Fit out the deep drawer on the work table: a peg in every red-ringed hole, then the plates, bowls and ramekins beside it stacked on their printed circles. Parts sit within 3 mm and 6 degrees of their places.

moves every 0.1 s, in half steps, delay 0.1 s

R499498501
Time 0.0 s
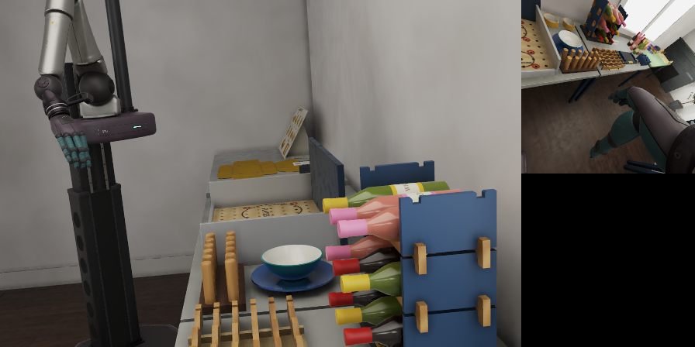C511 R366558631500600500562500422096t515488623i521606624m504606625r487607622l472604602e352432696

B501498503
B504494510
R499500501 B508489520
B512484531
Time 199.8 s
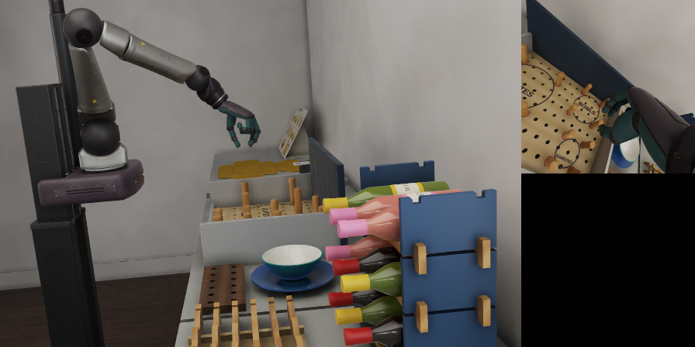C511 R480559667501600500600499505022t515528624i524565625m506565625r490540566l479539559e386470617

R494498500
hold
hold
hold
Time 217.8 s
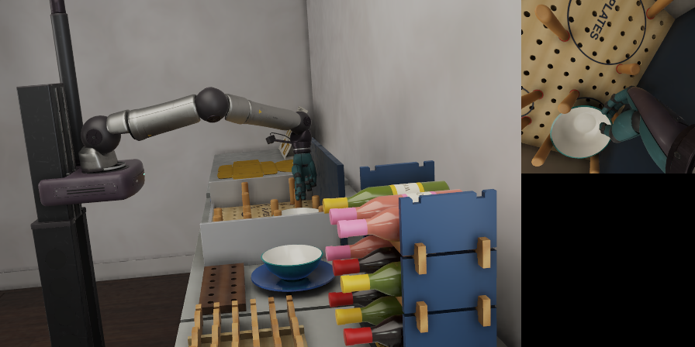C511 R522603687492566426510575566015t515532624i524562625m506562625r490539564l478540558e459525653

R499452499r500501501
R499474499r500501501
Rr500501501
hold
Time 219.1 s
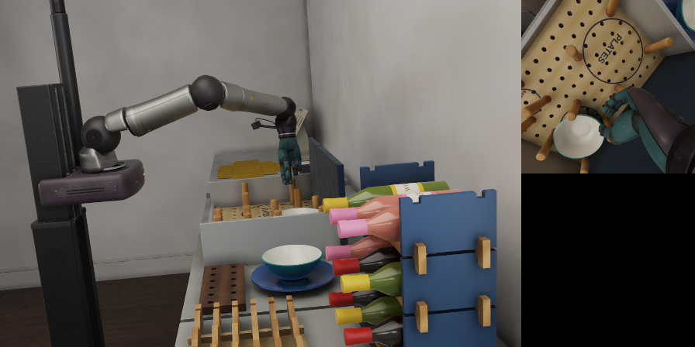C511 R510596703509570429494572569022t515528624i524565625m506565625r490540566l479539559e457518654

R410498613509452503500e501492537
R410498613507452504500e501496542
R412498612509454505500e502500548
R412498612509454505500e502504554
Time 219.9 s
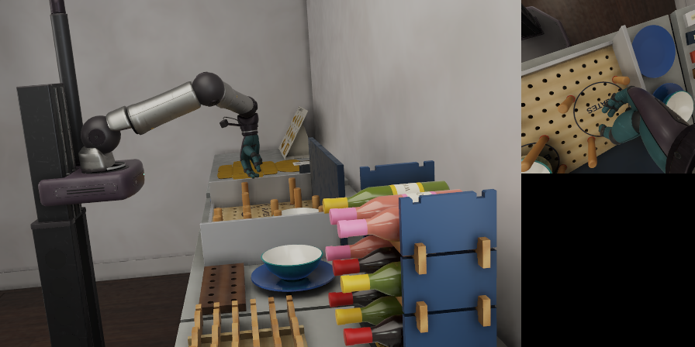C511 R482596743541577450452564560022t515528624i524565625m506565625r490540566l479539559e457517671

R414498612506452505500e494520579
R413498610504452507500
R413498610504454507500
R413498610506454508500
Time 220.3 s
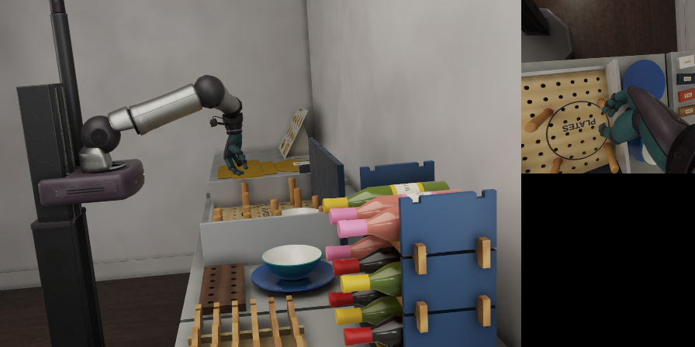C511 R470596759548579463437561548022t515528624i524565625m506565625r490540566l479539559e456520684

R416500610506452508500e477528591
R416504610506452508500e473536596
R416508610503452508500e465538599
R416516610503452508500e457538605
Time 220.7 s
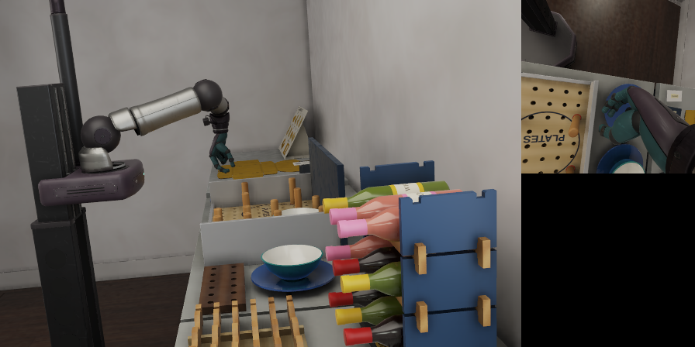C511 R457596778552582478424557531022t515528624i524565625m506565625r490540566l479539559e451525699

R417524609502454507500e448540605
R420538606502454507500e442550602
R425552600502456507500
R433574586502462507500
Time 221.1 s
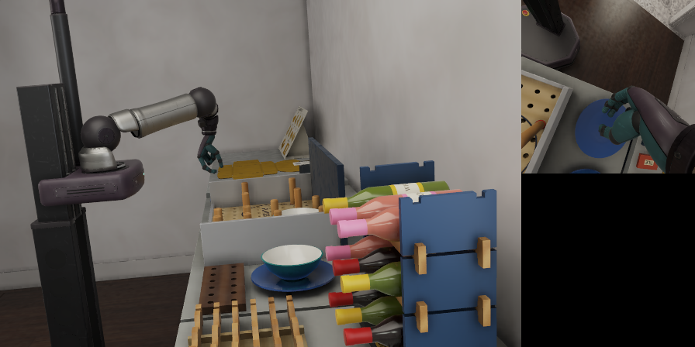C511 R444601797552585493416553511022t515528624i524565625m506565625r490540566l479539559e443532716

R447588568500470506500
R465588544502480504500
R479576522
R490550507
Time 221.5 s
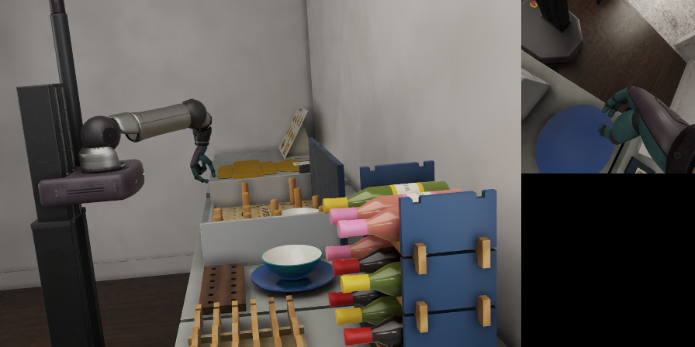C511 R436615808550587501413550497022t515528624i524565625m506565625r490540566l479539559e435541726

hold
hold
hold
hold
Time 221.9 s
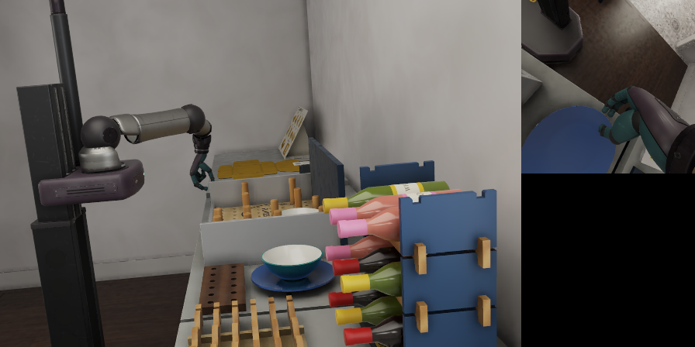C511 R435620809550587502413550496022t515528624i524565625m506565625r490540566l479539559e434543726

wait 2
R497516500500498500500
R497536500
R497554500e489542509
R499562499
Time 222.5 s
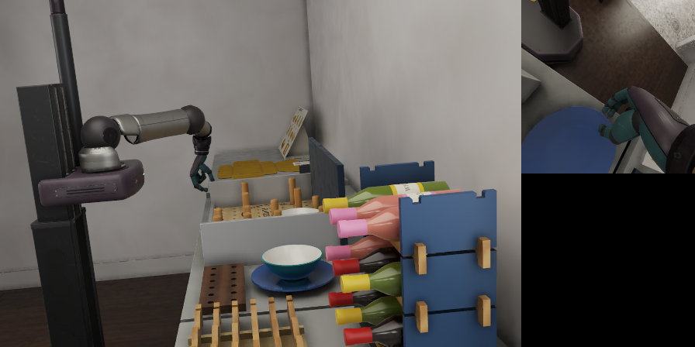C511 R435624809550587502413550495022t515528624i524565625m506565625r490540566l479539559e434546727

R504562498501500499500
R510556498
R517540497
R521522498
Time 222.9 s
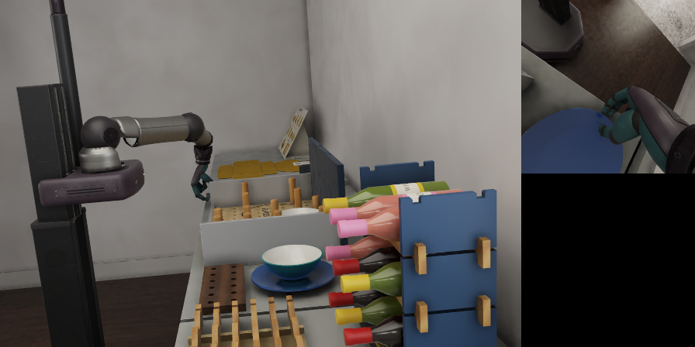C511 R436633809550587502414550496022t515528624i524565625m506565625r490540566l479539559e432552728

hold
R510500498
hold
hold
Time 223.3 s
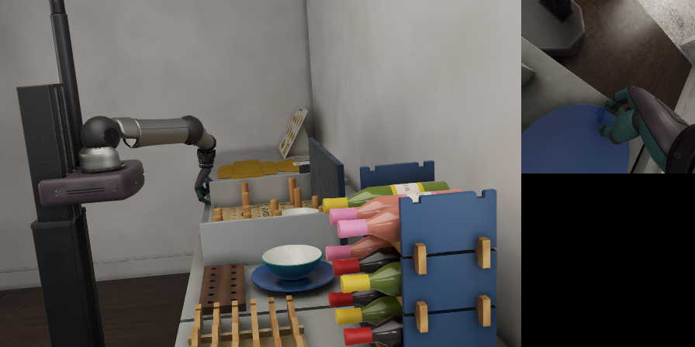C511 R439635809550587503414550496022t515528624i524565625m506565625r490540566l479539559e432553728

hold
hold
Rt500505500i500496500m500495500
hold
Ri500495500m500495500
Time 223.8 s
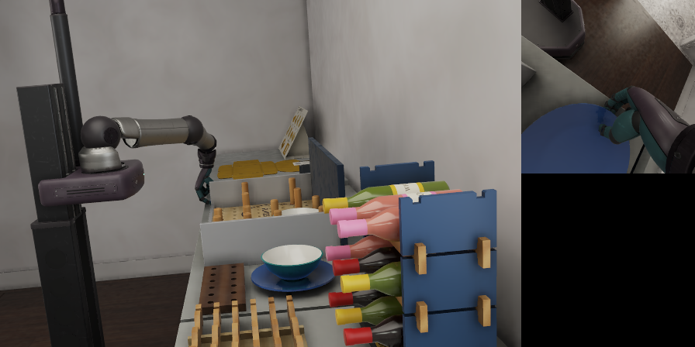C511 R439635809550587503414550496017t515531624i524563625m506562626r490540566l479539559e432553728

Rt500504500i500501500m500501500
Rt500504500
hold
Rt500504500
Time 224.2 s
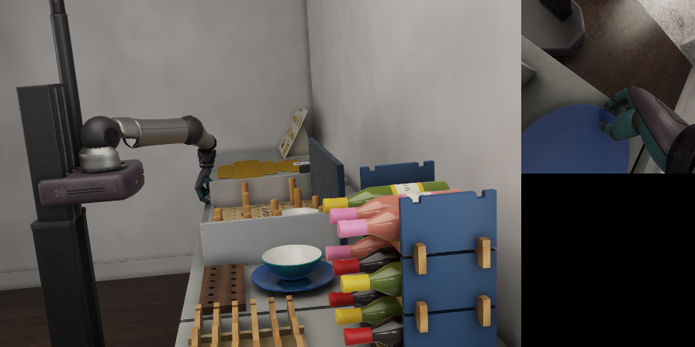C511 R439635809550587503414550496013t515536624i524564626m506563626r490540566l479539559e432553728

Rt500504500
Rt500504500
Rt500504500
Rt500504500
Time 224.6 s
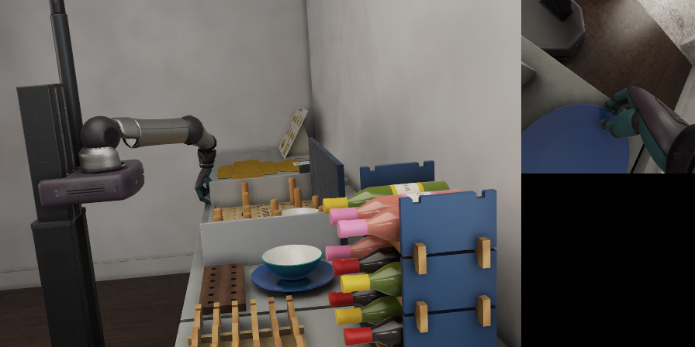C511 R439635809550587503414550496009t515540624i524564626m506563626r490540566l479539559e432553728

Rt500504498i499496499m500496498
Rt501513495i499492498m500492497r500500498l500500498
Rt503522489i498487496m499488495r500500497l501500497
Rt503522489i498488496m499488495
Ri498488496m499488495r500500497l501501497
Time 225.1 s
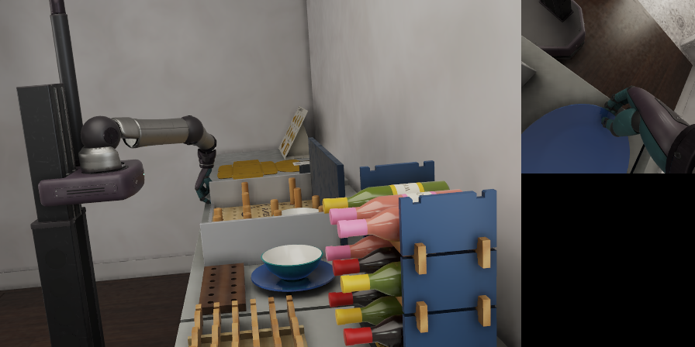C511 R439635809550586503414550496002t515545623i523562625m506561625r490540563l479539557e432553728

R500498497r500500497
R501498499l500500498
Rr500500497l500500498
R500496497499500499500
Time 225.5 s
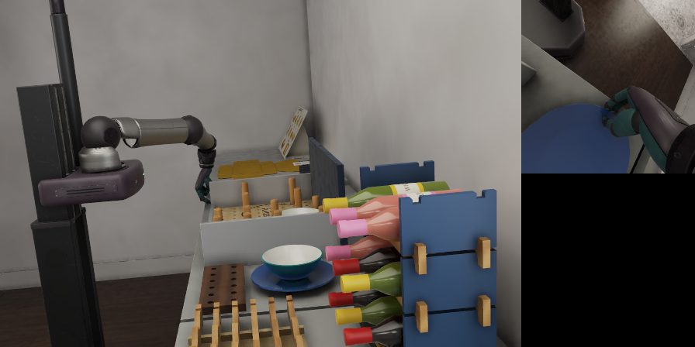C511 R439635809550586503414551496001t515545622i523562625m506561625r490540560l479540554e432553728

R497496497500500497500t503519491m500488494r500501497l500501498
hold
R497496497500500497500
R497496497500500497500r499501498l500501499
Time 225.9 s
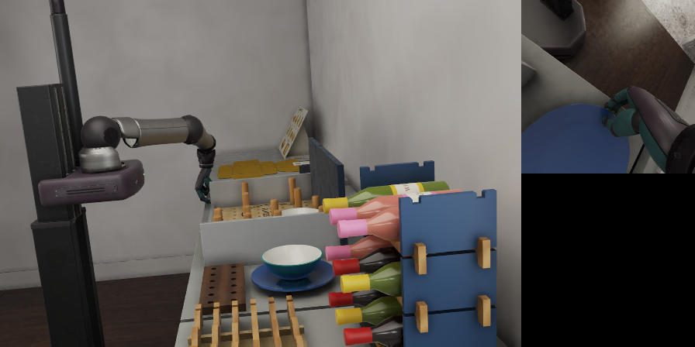C511 R439635809552585502415552496001t515545622i523561625m506561625r490541557l479541552e432552728

R496494499501500493500
R494492497501500487500
R491488497502500480500r500502499l500501499
R489484498502500472500
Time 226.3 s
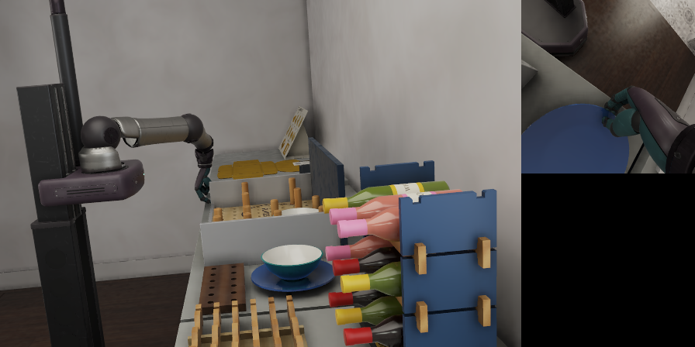C511 R439634809559581503419559496000t515545622i523560625m506560624r490543556l478542551e432550728

R486482498502500466500
R487480499502500460500e482472516
R489480498503500456500
R491480497503500453500
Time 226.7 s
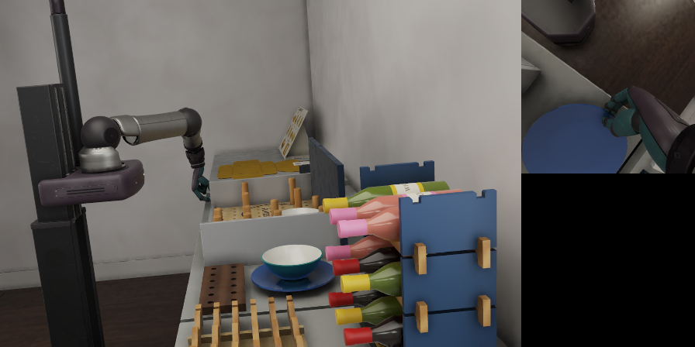C511 R438631809573568503432573496000t515545622i523559624m506559624r490543556l478542551e430545730

R491480497503500453500
R491480497503500453500
R491478497501500452500
R491478497501500452500e453492533
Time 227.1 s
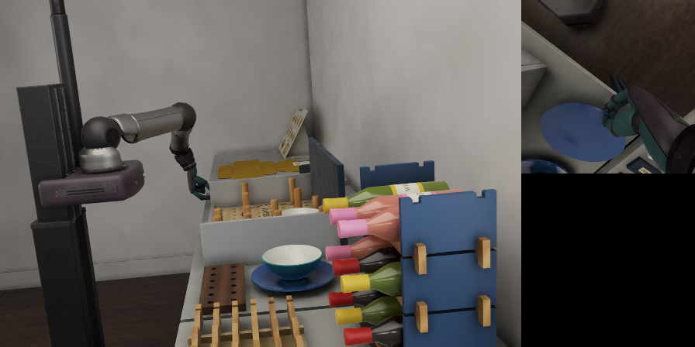C511 R438627809590544504456590497000t515544623i523558624m506558623r490543556l478542551e424540734

R493472499501500452500t502520490i499492497m499492497
R493466499503500453500
R494456497503500453500
R496448499503500456500
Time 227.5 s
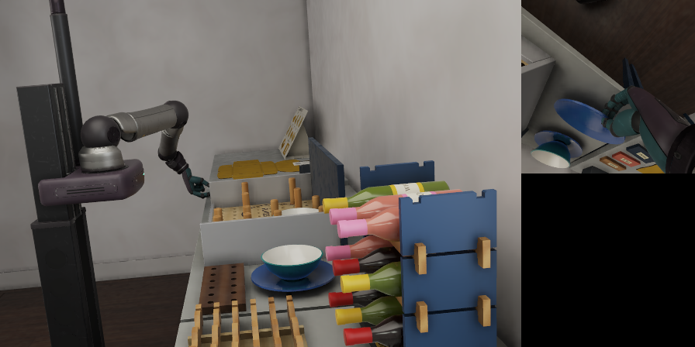C511 R437621809598520505480598498002t515542624i523558624m506559623r490543556l478542551e417538739

R496442499503500456500
R497440500503500456500
R497434497502500463500t502524489i499493498
R499418499501500473500e479472508
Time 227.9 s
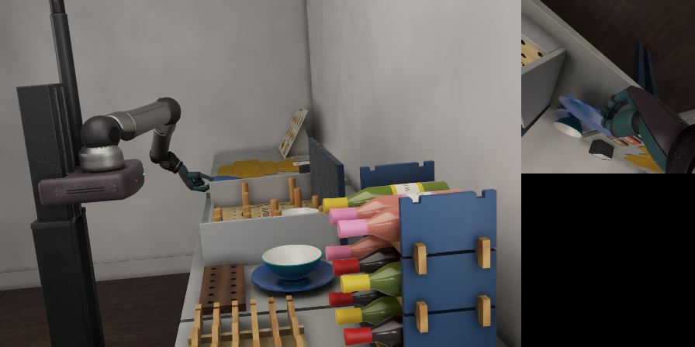C511 R437612809600501505499600500002t515542624i523558624m506559623r490543556l478542551e411535742

R499404499501500482500e493456496
R500398497e501448490
R500404497e504448487
R500416497
